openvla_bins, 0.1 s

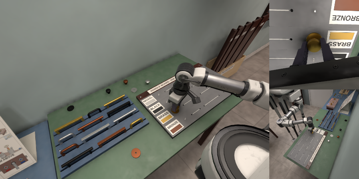R 216 92 676, 7 70 71, -68 55 -48, 30. Base. Camera 613, -8 -70 -71

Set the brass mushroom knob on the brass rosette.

128 127 128 131 155 156 1 128 128 128
